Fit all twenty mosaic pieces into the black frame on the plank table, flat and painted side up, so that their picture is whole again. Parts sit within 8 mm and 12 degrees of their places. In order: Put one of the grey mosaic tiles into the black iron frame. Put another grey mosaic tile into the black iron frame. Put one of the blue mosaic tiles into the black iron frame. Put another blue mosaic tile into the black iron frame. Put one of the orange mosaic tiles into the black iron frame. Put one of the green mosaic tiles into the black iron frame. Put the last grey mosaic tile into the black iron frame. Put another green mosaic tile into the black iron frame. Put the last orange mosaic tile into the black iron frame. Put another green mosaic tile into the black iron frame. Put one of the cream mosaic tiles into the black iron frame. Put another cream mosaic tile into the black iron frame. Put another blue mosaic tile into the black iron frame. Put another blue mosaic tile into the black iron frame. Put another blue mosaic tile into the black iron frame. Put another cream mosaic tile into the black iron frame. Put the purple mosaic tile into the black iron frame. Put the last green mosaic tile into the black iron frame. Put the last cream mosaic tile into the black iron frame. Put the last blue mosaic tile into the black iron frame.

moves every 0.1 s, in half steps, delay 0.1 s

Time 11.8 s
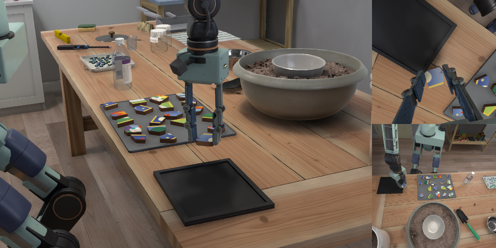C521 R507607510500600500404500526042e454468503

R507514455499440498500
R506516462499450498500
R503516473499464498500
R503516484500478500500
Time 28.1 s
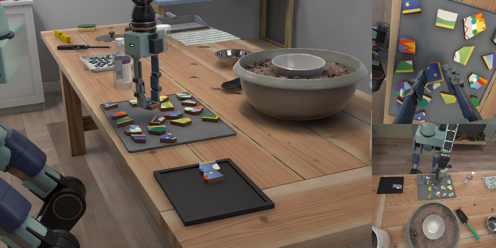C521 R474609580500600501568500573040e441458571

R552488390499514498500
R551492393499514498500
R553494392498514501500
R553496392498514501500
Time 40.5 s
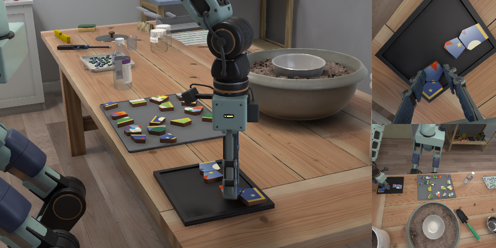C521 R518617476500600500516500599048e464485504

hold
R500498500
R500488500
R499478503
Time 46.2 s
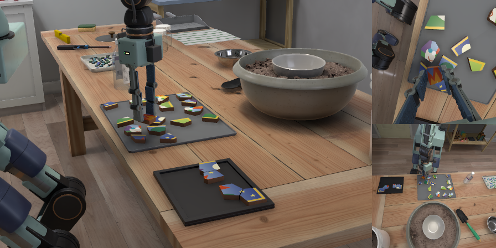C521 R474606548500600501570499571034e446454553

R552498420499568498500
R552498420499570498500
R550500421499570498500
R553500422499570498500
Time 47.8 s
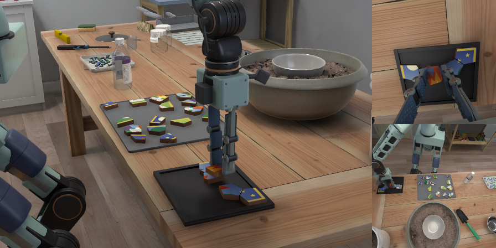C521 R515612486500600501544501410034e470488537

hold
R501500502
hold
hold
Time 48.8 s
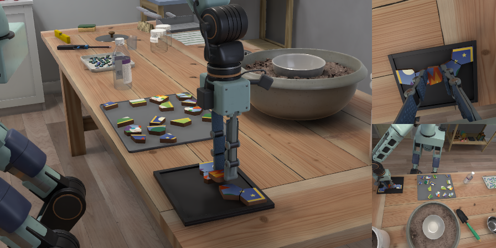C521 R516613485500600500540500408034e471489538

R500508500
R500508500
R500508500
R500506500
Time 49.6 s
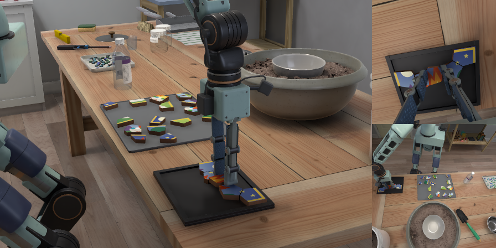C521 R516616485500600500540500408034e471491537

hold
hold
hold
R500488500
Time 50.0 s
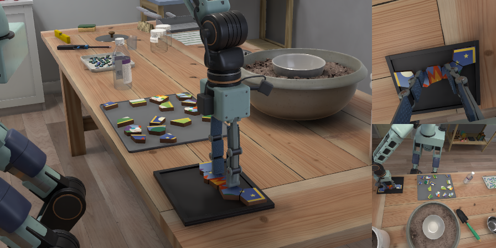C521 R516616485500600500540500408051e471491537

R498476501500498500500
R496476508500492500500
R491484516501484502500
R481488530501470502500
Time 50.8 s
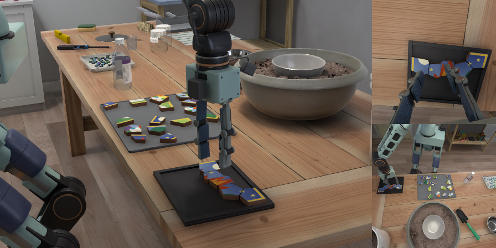C521 R509609496501600500573500432051e465476542

R457494564499432503500
R457496564501432502500
R457494564501432502500
R458496562501432502500
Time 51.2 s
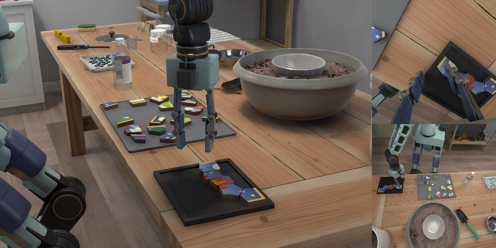C521 R499608510500600500597500477051e458467545

R457498564500432500500
R456498562500432500500
R457498564501432502500
R458500566501432502500
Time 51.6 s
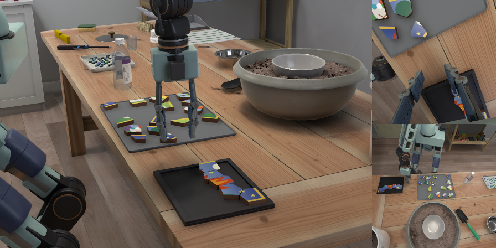C521 R490607524501600500596499528051e453460546

R457502564501432502500
R457502564501432502500
R457502564501432502500
R457502564501432502500
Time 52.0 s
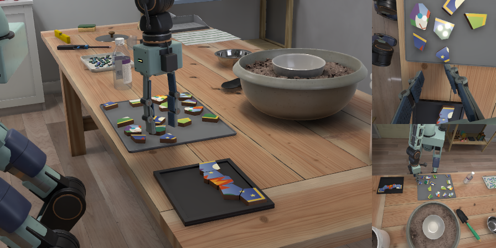C521 R481607538500600500569500572051e449456548

R457504564500432500500
R459506563500434500500
R457506564501432502500
R459506563501434502500
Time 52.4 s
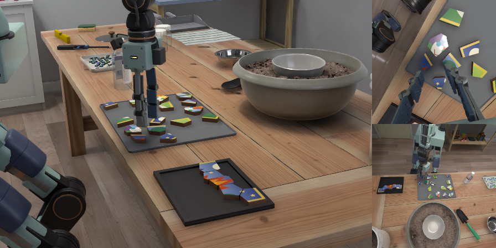C521 R471608552500600500524500597051e446455553

R457508564500432500500
R457510564500432500500
R457512564501434502500
R462512556501442502500
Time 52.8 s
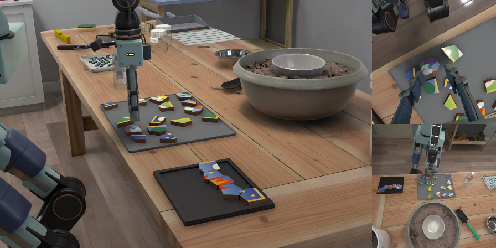C521 R462610566501600500473501596051e443455562

R469514545500450500500
R478514533502464499500
R486512520503480501500
R494508508501492502500
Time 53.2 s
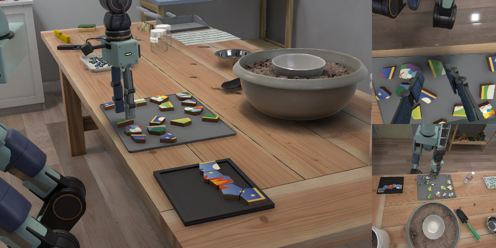C521 R456613575500600500443500582051e442457568

R499502504500498500500
hold
hold
hold
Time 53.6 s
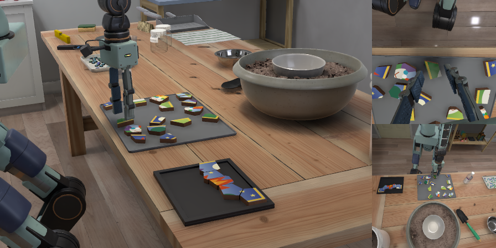C521 R455614576500600500441500581051e442458568

hold
R502510499
R502520499
R500520500
R500514500500500500473
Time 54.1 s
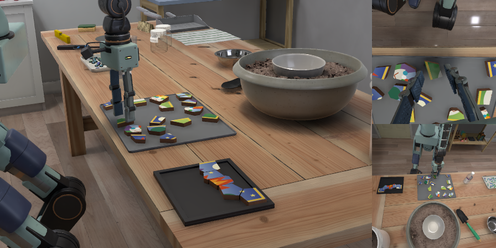C521 R456616576500600500441500581051e444460569

R500508500
hold
hold
hold
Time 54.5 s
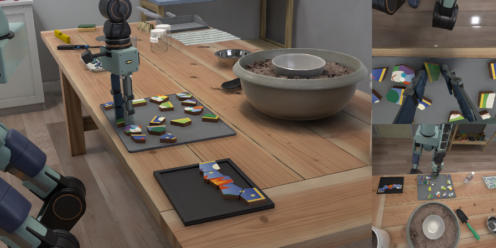C521 R456618576500600500441500581031e445461569

hold
R500498500
R500486500500500500492
R501472497500502500500
R504470486500508500500
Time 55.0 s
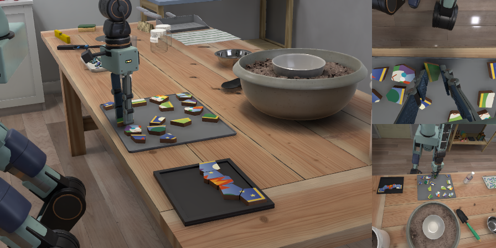C521 R456616576500600500441500581030e443459568

R511474471500518500500
R521476446500532500500
R530478424500546500500
R538482404500560500500
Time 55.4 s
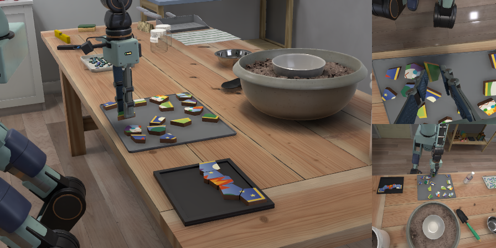C521 R459610567501600500457500590030e443454558

R542484390500568500500
R546488384500570500500
R545492382498570501500
R545496382498572501500
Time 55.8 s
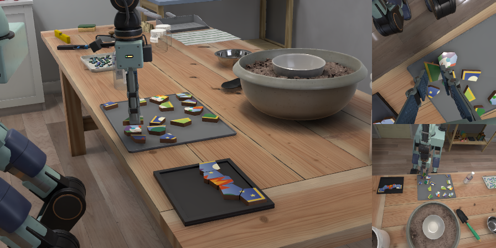C521 R468607543500600501507499600030e446452541

R545498387500570500500
R548500383500572500500e517516453
R547504381497570499500
R545508382497570499500
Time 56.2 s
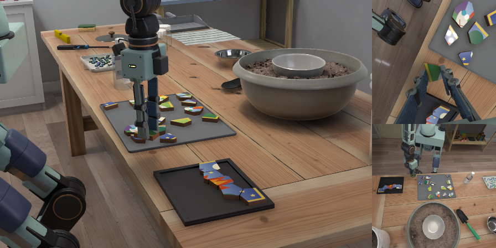C521 R478607518500600501558499582030e450456530

R543512389497568499500
R540516399499562498500
R534520416499552498500
R524520441497536499500
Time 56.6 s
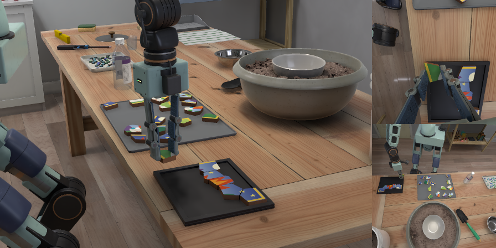C521 R487610495500600501589500545030e456464521

R513518466498522501500
R507510485
R501504496499502498500
R500500500499500498500
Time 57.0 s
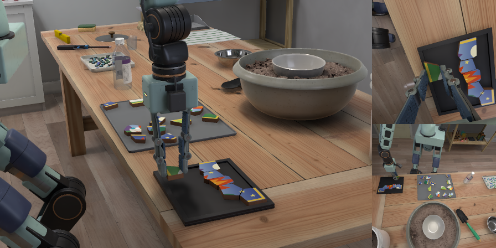C521 R490613488500600500595500532030e459468520

hold
hold
R501502502
R499506504
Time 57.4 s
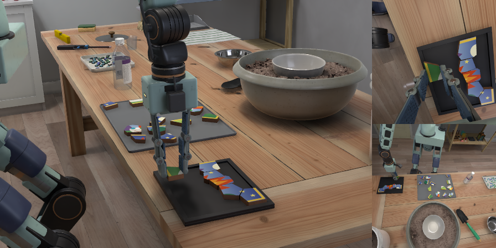C521 R490613488500600500595500532030e459468520

R499508504
R501508502
R500508500
R500508500
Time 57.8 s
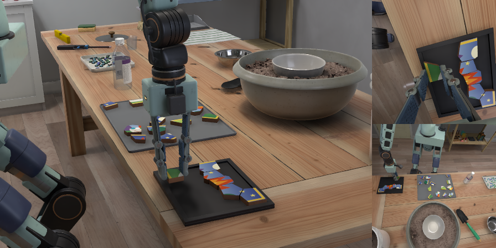C521 R490615488500600500595500532030e459469519

R500510500
R500510500
R500508500
R500506500
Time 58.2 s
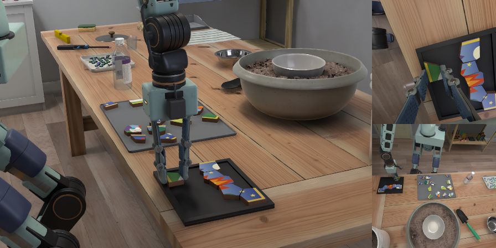C521 R490617488500600500595500532030e460470519

R500504500
hold
hold
R500500500500500500510
R500500500500500500506
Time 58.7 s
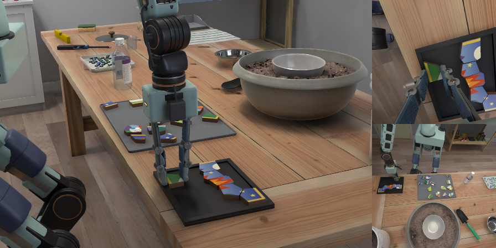C521 R490617488500600500595500532030e460471518

hold
hold
R500498500
R500488500
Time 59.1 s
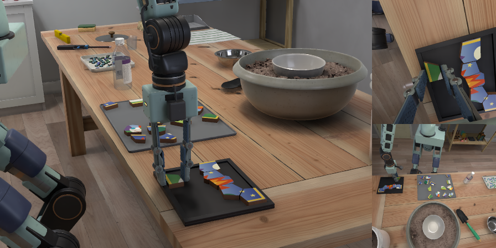C521 R490617488500600500595500532036e460471518

R501476502500498500500
R501474515500492500500
R501478532500482500515
R504480558500466500500
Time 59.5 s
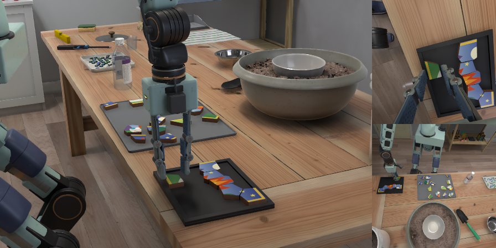C521 R490613491501600500593499536036e458466521

R506480583501452502500
R506484608501440502500
R507488621500432500500
R506492625500430500500
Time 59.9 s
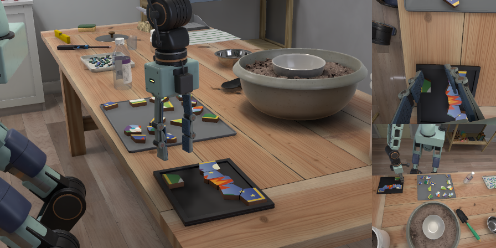C521 R491609510500600500573500568051e455461532

R509494628500428500500
R507498629500428500500
R507502627500430500500
R507508627501430502500
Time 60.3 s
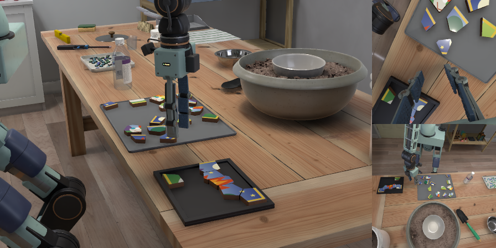C521 R493608538500600500527500596051e453460546

R506512625501430502500
R507514610502438499500
R506516594502448499500
R503520563502464499500
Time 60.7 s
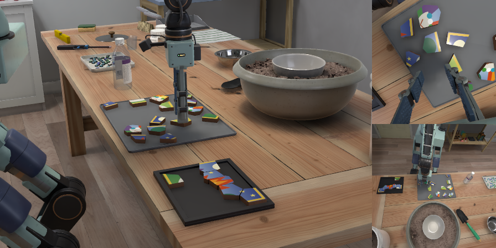C521 R494611563500600500478500598051e454464557

R503518539502478499500
R502512516
R500504506500498500500
hold
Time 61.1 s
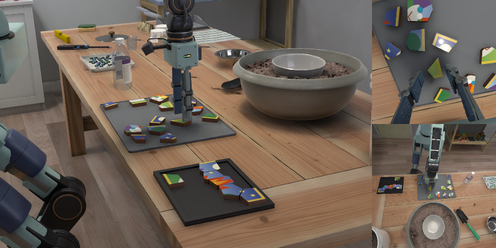C521 R495614570500600500464500593051e455467560

hold
hold
hold
hold
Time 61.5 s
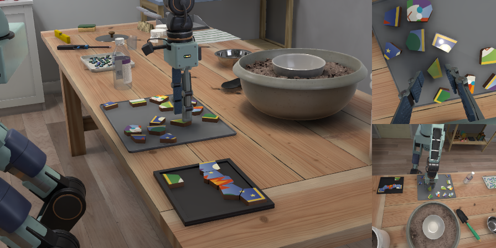C521 R495614570500600500464500593051e455467560

R499500498
hold
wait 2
R502510499
R502520499
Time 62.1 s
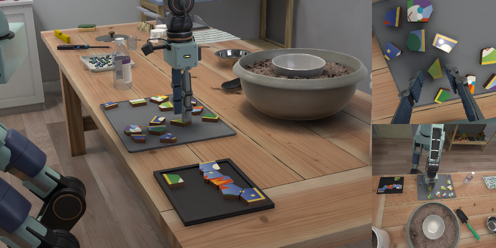C521 R495614570500600500464500593051e455467559

R500520500
R501514502500500500475
R500508500
hold
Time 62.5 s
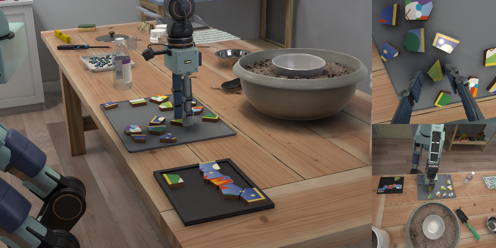C521 R495618570500600500464500593049e457470560

hold
hold
hold
R500496500500500500492
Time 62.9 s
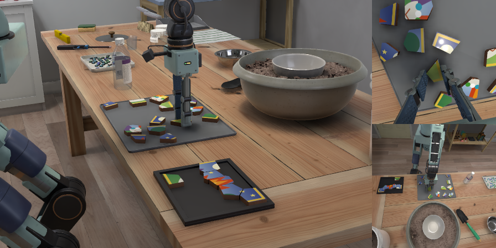C521 R495618570500600500464500593032e457470560

R500484500
R500474500
R501474491500508500500
R501478478500518500500
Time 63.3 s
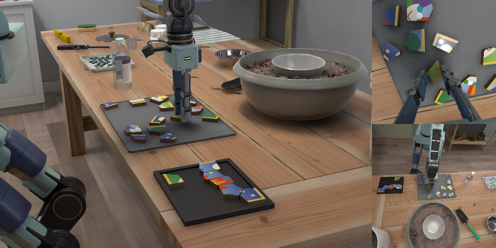C521 R495613569500600500466500594032e455467559

R502482459500532500500
R505482443500546500500
R504484428500558500500
R504486420500566500500
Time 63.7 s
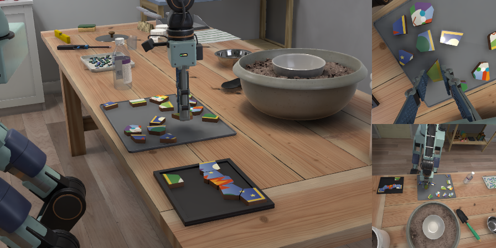C521 R495610558500600500499500600032e453463554

R506488415500570500500
R505492413500570500500
R505492413500570500500
R505492413500572500500
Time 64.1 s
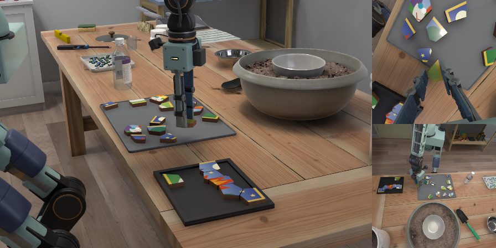C521 R497608539500600501550500587032e454462547

R506494415498570501500
R505496413498568501500
R506498415497568499500
R503500414499570498500
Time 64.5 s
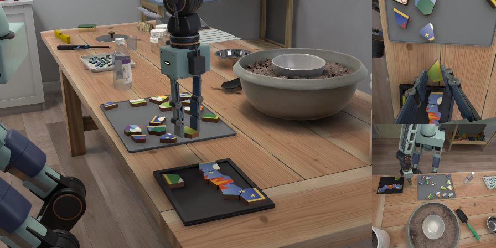C521 R498607520500600500587500550032e456463541

R504500416499570498500
R505498413500570500500
R505500413500570500500e519524483
R505502413500570500500
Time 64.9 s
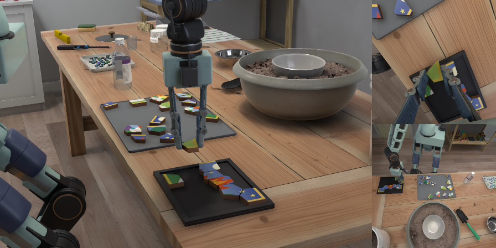C521 R499607502500600501600500499032e459467536

R506504415497570499500
R504504416497570499500
R503506414497570499500
R504508416499568498500
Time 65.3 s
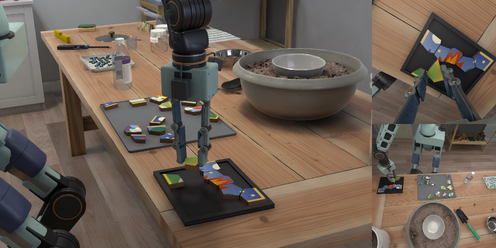C521 R500608483500600500585500448032e464473531

R505510413499570498500
R507512417500568500500
R506514426500562500500
R504516439499552498500
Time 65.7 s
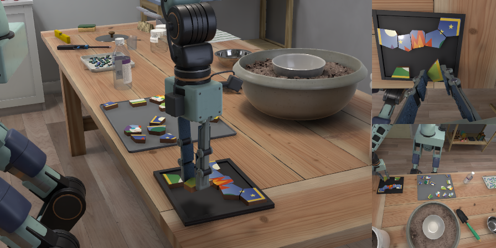C521 R501610466499600501549501413032e468483523

R502516457499536498500
R501514472497522499500
R500508487497510499500
hold
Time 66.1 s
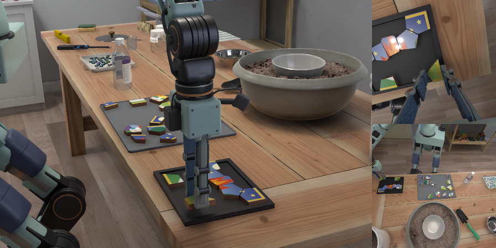C521 R501613459501600500532499405032e469488519

hold
R501500502
R501500502501500502500
hold
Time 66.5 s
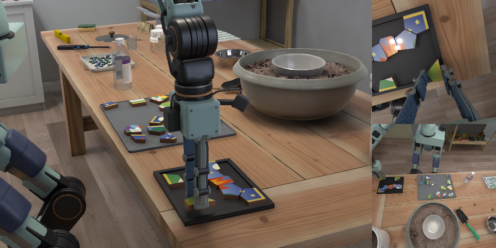C521 R501613459500600500531500405032e469488519

R500502500
R502504499
R503506501
R501508502
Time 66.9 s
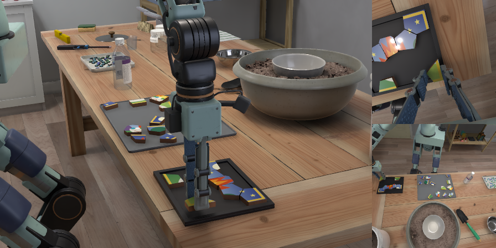C521 R502614459500600500531500405032e470489519

R500508500
R500508500
R500508500
R500508500
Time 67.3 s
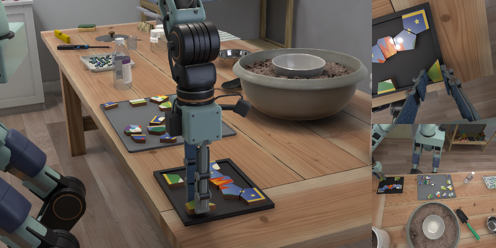C521 R502616459500600500531500405032e470490519

R500508500
R500510500
hold
hold
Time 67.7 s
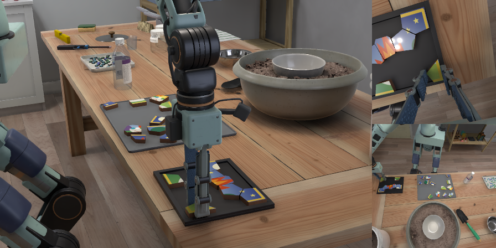C521 R502618459500600500531500405032e470491518

R500500500
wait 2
R500500500500500500510
R500500500500500500506
hold
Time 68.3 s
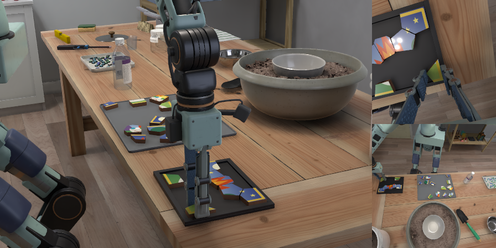C521 R502618459500600500531500405034e470491518

hold
R500494500
R500482500
R499474509500498500500
